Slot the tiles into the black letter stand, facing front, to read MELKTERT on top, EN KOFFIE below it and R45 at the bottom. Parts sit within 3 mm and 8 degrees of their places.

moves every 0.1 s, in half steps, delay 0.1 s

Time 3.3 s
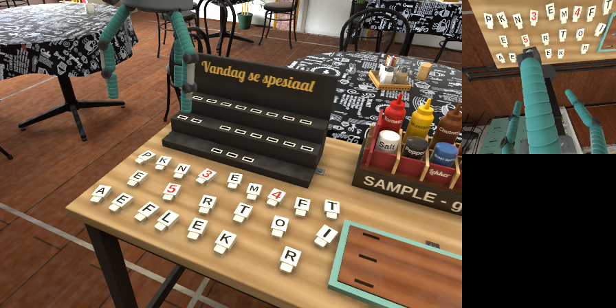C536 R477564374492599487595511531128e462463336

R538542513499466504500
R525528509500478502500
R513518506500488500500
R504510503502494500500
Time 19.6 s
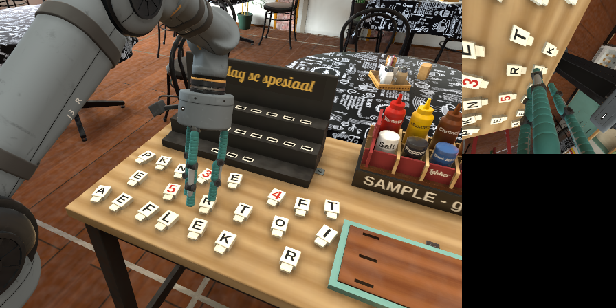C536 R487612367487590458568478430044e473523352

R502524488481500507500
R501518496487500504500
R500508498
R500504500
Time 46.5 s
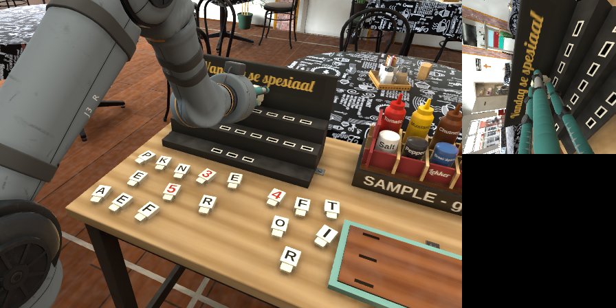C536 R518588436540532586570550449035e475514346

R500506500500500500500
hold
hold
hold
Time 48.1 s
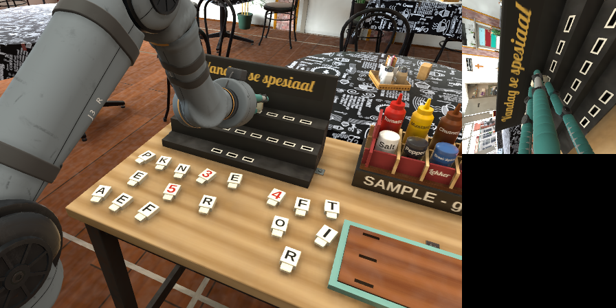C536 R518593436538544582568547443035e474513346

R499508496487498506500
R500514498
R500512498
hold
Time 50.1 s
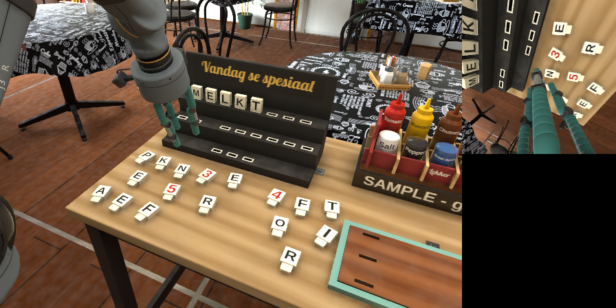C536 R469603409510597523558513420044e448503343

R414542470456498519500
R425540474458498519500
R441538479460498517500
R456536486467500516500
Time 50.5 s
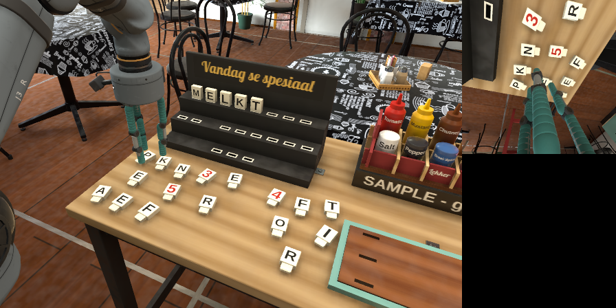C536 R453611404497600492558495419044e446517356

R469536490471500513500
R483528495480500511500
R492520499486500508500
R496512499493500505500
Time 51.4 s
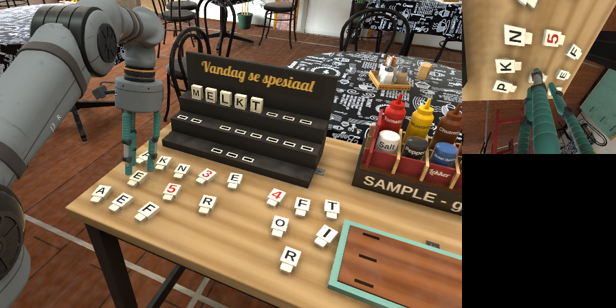C536 R449618403489596475559486420044e448536364

R502508502
R503514505
R501518504
R500520502
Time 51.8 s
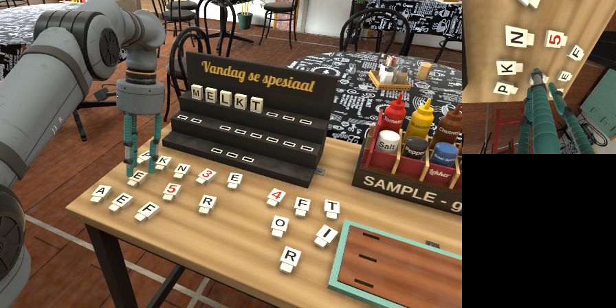C536 R449620403488596475559486420045e449538365

R500516500
R500510500500500500491
R500504500
hold
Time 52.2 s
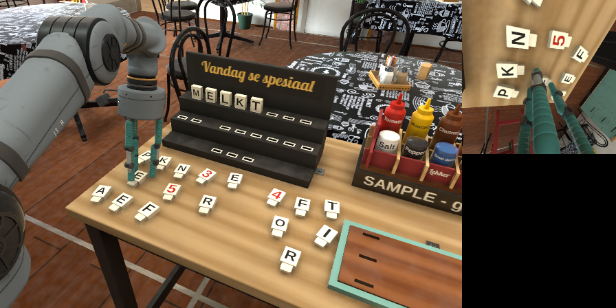C536 R449623403489596475559486421041e449539365

hold
R500498500500500500490
R502490500504500499500
R508478501509500496500
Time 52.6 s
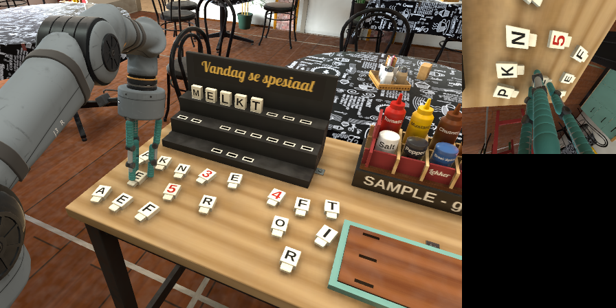C536 R449622403489596476559487420036e448537365

R520464502518500491500
R530456503529500487500e484392450
R550444505537502484500
R574436507544502481500
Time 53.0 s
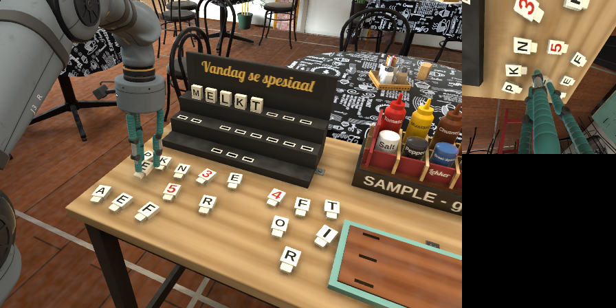C536 R456613404498600497558499418035e447515354

R595436513546500480500
R607440517547500478500
R610444522547502478500
R609446526547502478500
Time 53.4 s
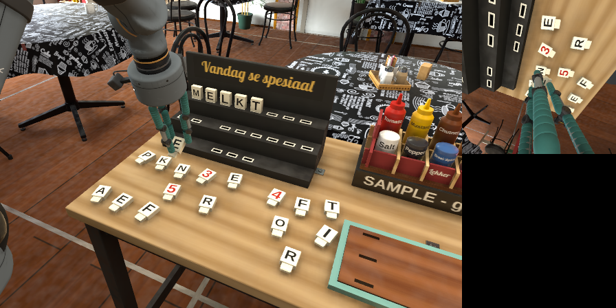C536 R478599407513594532558518421035e450499337

R599456526542500481500
R581468523533500486500
R569474523529500487500
R567476522529500487500
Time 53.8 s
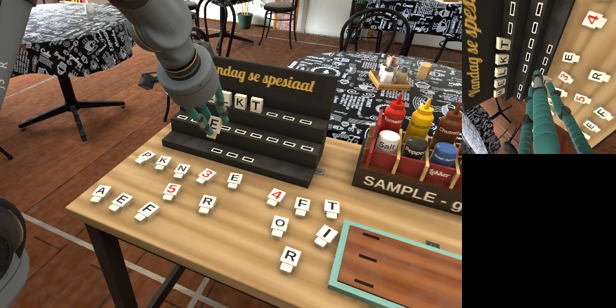C536 R497591412525580555561531427035e458496330

R573476523531502487500
R576476528533500488500e571512488
R575478536535498486500e565524501
R574484550542498483500
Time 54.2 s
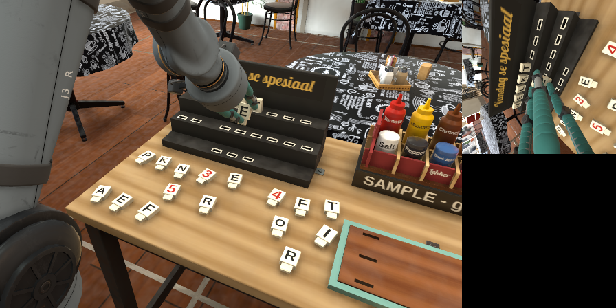C536 R514586418533561572564541435035e473498328

R575494556544500481500
R561506556542500483500
R540514548533500486500
R520514534524500490500
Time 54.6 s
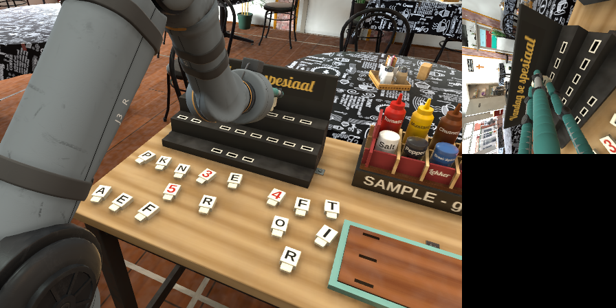C536 R527586429539534586570549448035e484511338

R509514520513500494500
R503514509507500497500
R499510504
R500508500
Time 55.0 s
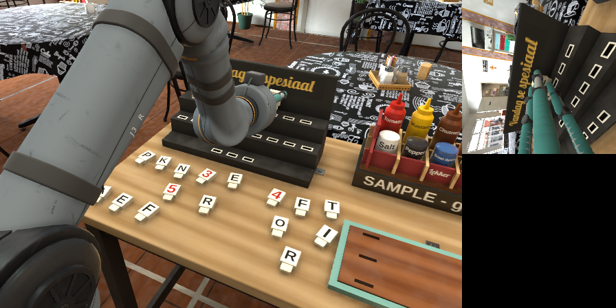C536 R528588431540527588572550452035e486517342

R500504500
R500502500
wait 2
R498508500496500501500
R496516497491502503500
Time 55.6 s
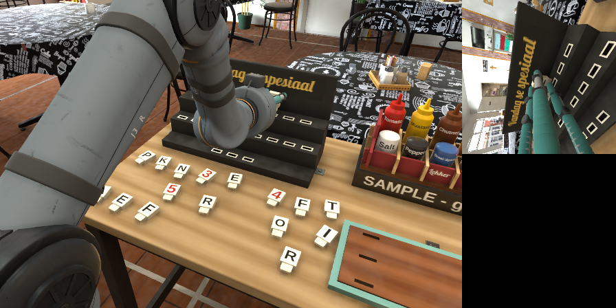C536 R528589431540527587571550451035e486518342

R498518498
R500516500
R500510500
hold
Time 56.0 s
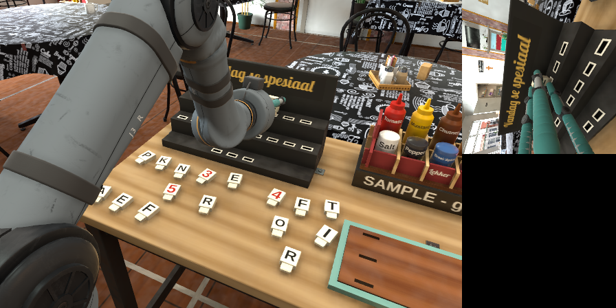C536 R528593431541530586571550449035e485519343

hold
R500500500489500506500
R498498500478500510500
R496498497474498512500
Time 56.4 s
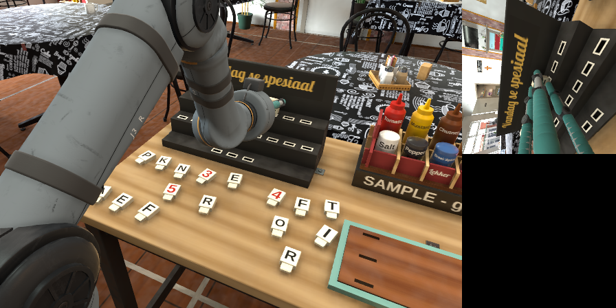C536 R528593431540536584569549447035e484515341

R497500495476498512500
R499508496484500507500
R501514496
hold
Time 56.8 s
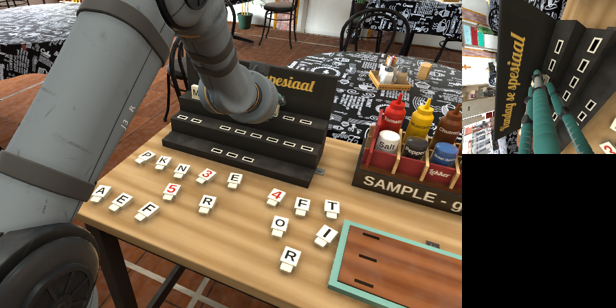C536 R528594431537550578566545440035e484513339

hold
hold
R500504500500500502510
R500504500500500502504
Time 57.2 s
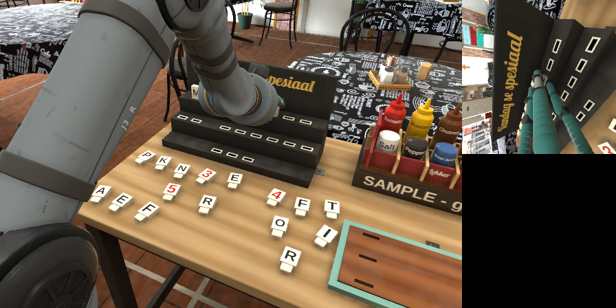C536 R528594431536550579566546441036e484513339

R499500496496500501500
R496492491491500503500
R490486476482500507504
R489482457471498513500
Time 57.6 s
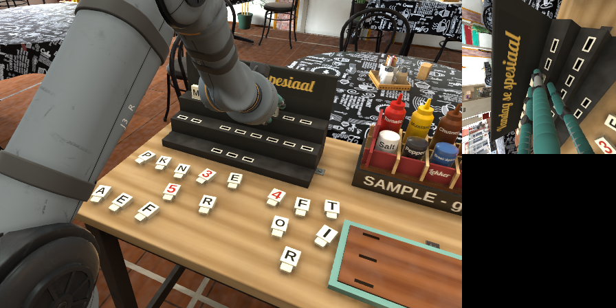C536 R527593428535556575565543437040e483509337

R491484435465498516500
R501492415460500517500
R502502399458500519500e530484436
R500512384458500521500e526486448
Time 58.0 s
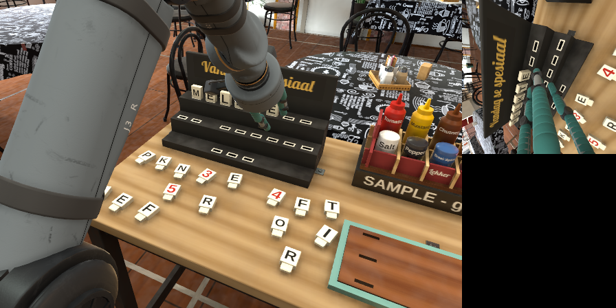C536 R527592410527579556560532427044e486503324

R499520380458498521500
R506528377456498521500
R512532378456498521500
R513536380456500521500
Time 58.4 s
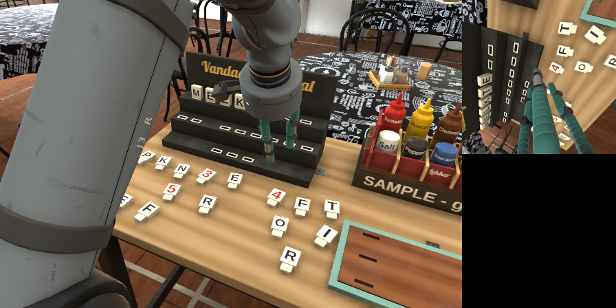C536 R527597384513595528557516420043e491502318

R514536387456500521500
R513538395456500521500
R511540404456500521500
R511538419456498521500
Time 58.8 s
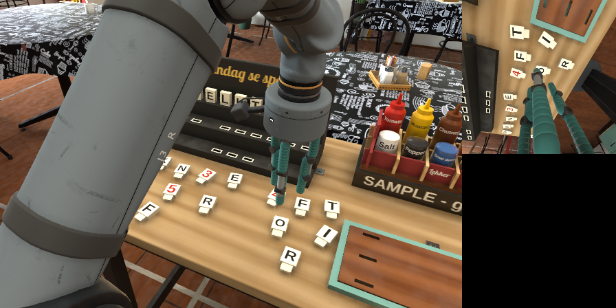C536 R529605361498600497556499417044e499508320

R510536431456498519500
R510536445456500517500
R508534457461500515500
R505532470467498514500
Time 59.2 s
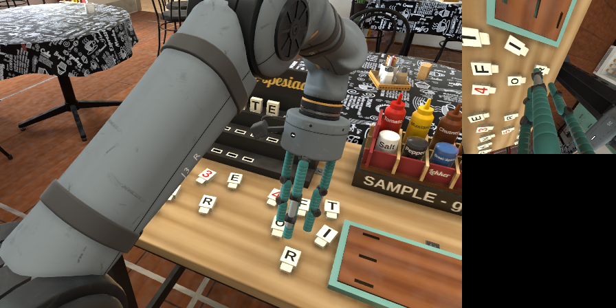C536 R531612349484593467558482421044e507525331

R503528482474498510500
R501522492483500505500
R500514498491500503500
R500508500496500501500
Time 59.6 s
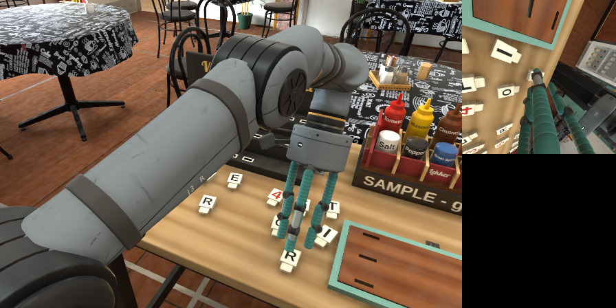C536 R532617347479587455560475423043e509539337

hold
hold
hold
R501512496
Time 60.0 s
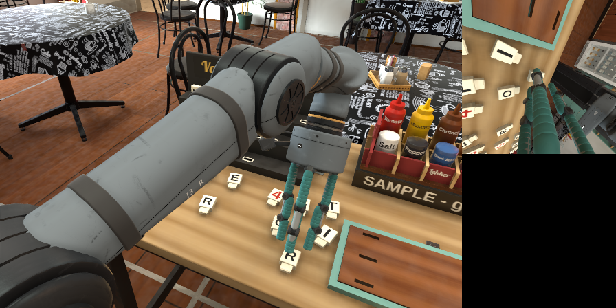C536 R532617347479587455560475424043e509541337

R501524496500502500500
R500526498
R500520500500500500492
R500510500
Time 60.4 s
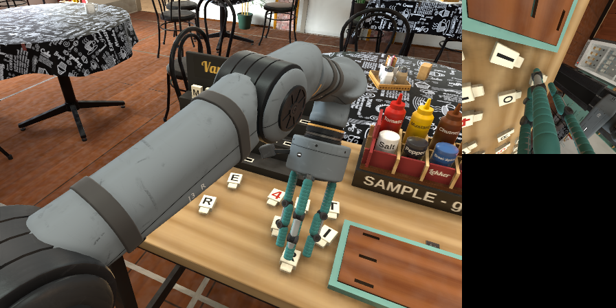C536 R532622346478586455559475423042e510543337

hold
hold
R502498500502500500490
R502490502504500499500
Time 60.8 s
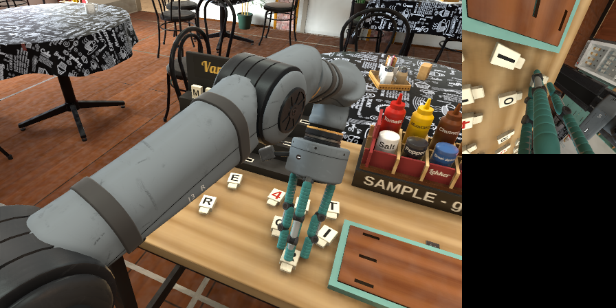C536 R532622346478587455559475423036e510543337

R499480506509500496500
R499462516520500489500
R499448530533500486500
R495436552544502481500
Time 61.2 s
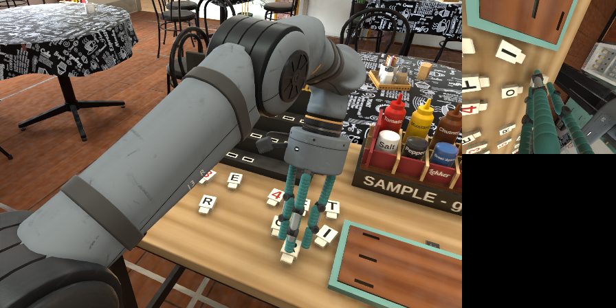C536 R532615350485594468558482420035e507526331

R495430572548502480500
R496430591548500480500
R498436601548500480500e463442457
R500442604548502480500e468456462
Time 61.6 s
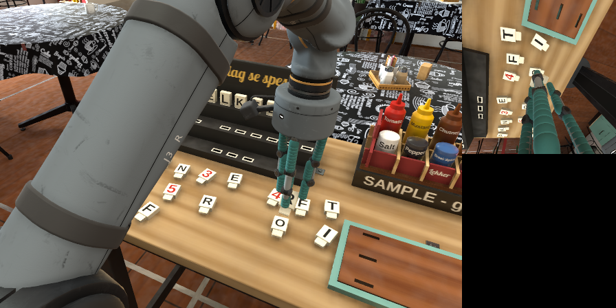C536 R531600369501600503556502417035e498507321

R501446606548500480500
R502450612549500478500
R504456614549500478500
R509462618549500478500
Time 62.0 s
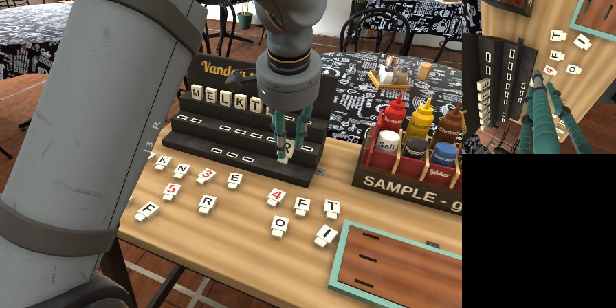C536 R531589393517591538558522421035e491501317

R514468616551500479500
R514480612551500479500
R518492601549500478500
R520506579542500479500
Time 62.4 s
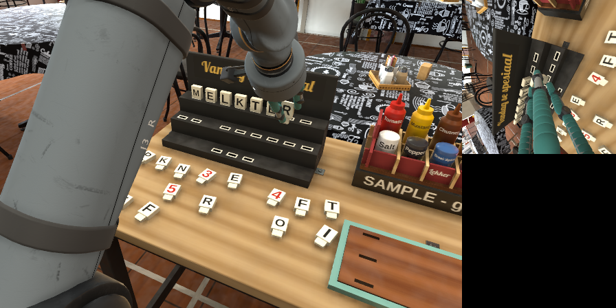C536 R534584416530568567562539432035e490505321

R520516560536498482500
R513518539526498488500
R508516522516498493500
R502514511
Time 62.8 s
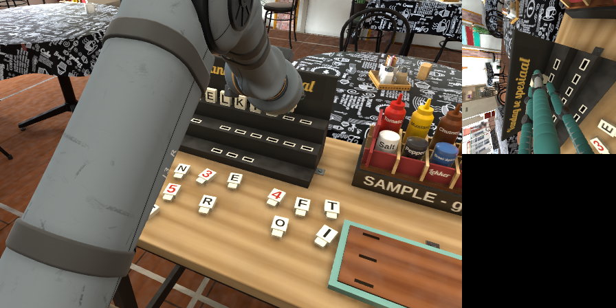C536 R538586426535551579566546441035e493515324

R501514504502500498500
R502510500
R500506498
hold
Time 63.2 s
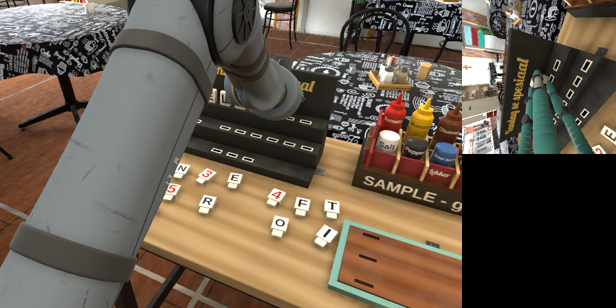C536 R538588426536549579567546441035e494516325

R500502500
hold
hold
hold
R500510502498500502500
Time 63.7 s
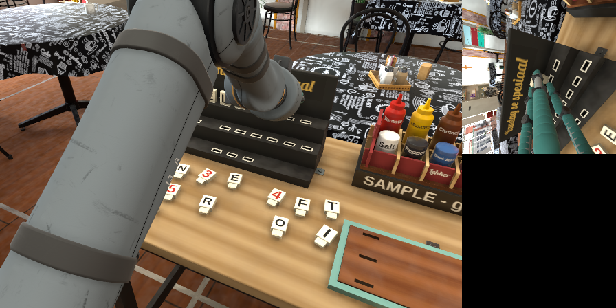C536 R538588426536549579567546441035e494516325

R500518502495502503500
R500520500
R500520498
R500520498
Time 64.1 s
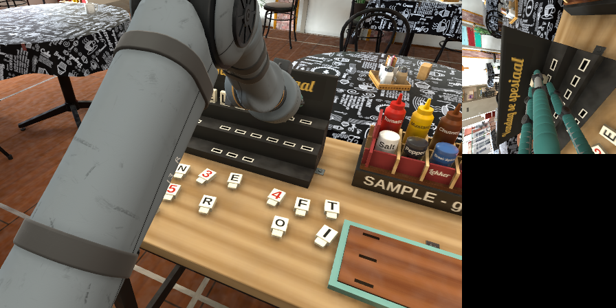C536 R538592426536552578565546440035e494518327

R500518500
R500512500
hold
hold
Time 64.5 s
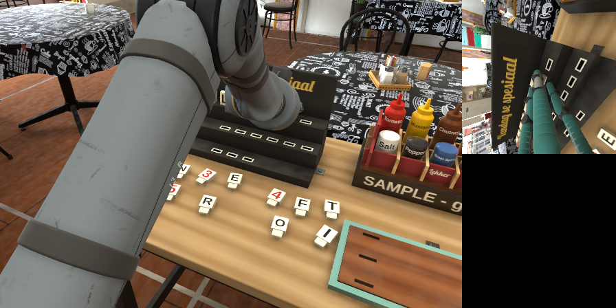C536 R538595426536551578566546440035e494520327

R500502500498500500510
R500502500498500500504
hold
R497494493496500501500
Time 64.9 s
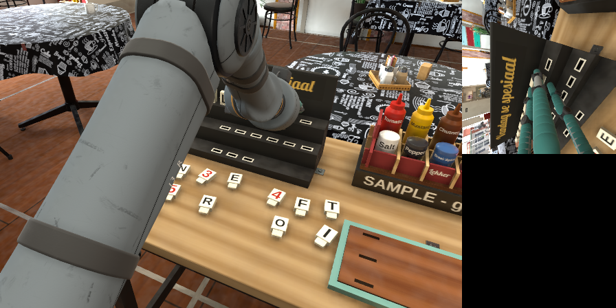C536 R538595426536552578566545440039e494519327

R495488483491498504505
R494484464482496507500
R498484445474494510500
R511496425468494510500
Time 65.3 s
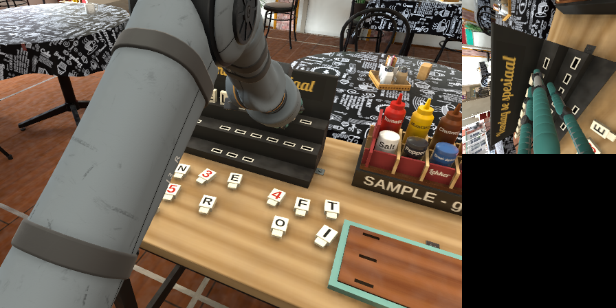C536 R537593420532560573565542437039e494513322

R527512407463494512500
R537530397463492512500
R541542394463490514500
R546548401463492514500
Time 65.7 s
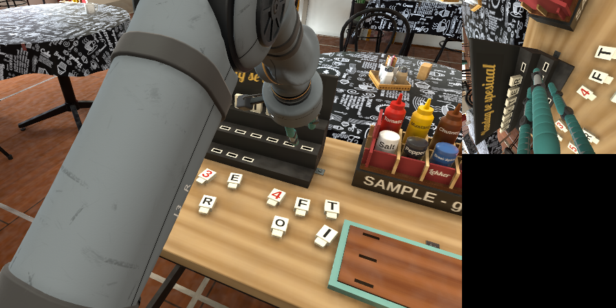C536 R543597400523580556566529430044e502513312

R544550412461492513500
R540552426461492513500
R536550437461492513500
R530546446463494512500
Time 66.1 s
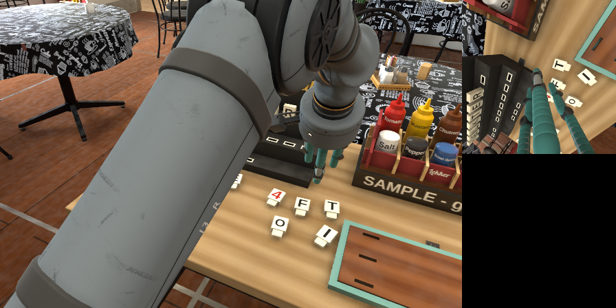C536 R552607382511594532567517428044e511520315

R524542460468494508500
R517538475472496507500
R511534484479496506500
R503526492485498503500
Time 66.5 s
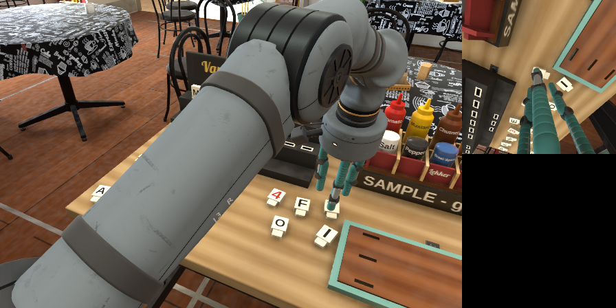C536 R556616374503599511569506428044e515532324

R501516496490498500500
R500508500
R502506500
hold
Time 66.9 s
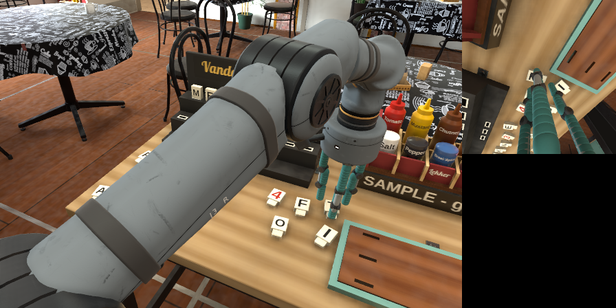C536 R557619373502600505570502429044e516536327

hold
hold
R502506498
R505512497
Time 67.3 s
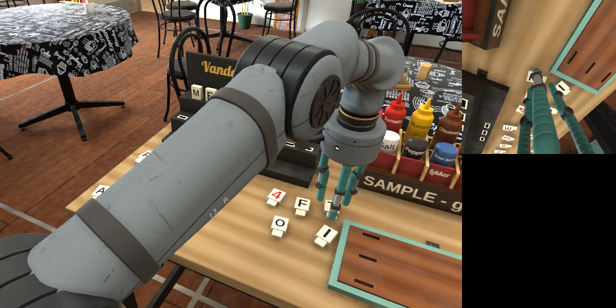C536 R557619373502600505570502429044e516536327

R505518497
R502520498
R498516500
R500510502500500500491
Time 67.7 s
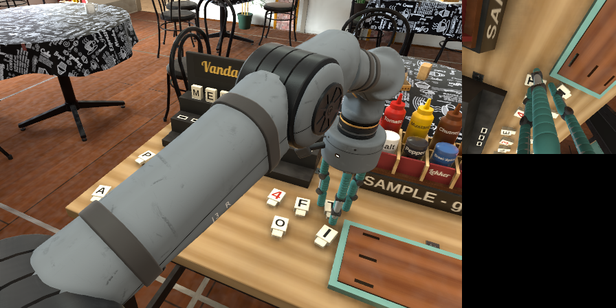C536 R557623372502600505570502429044e516538327

hold
hold
hold
R500498498500500500490
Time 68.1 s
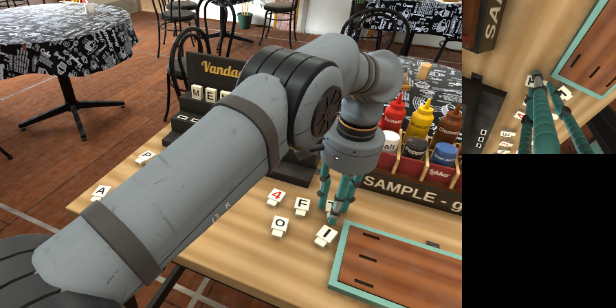C536 R557624373502600505570502429037e516538328

R498490498
R495480493
R482474474
R464474451
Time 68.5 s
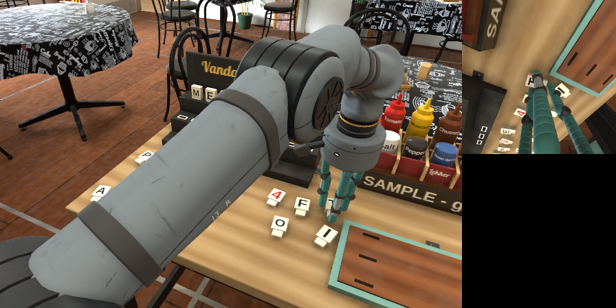C536 R556620370502600505571502429035e515532325

R446482425e480418431
R435492409
R433500407
R438506416
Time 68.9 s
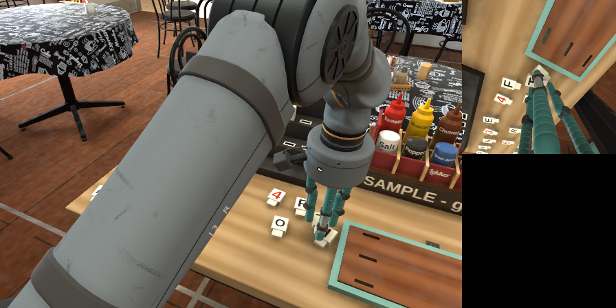C536 R543618353503600506571502429035e509515309

R453516435
R468526454
R482526474
R494522491498500502510
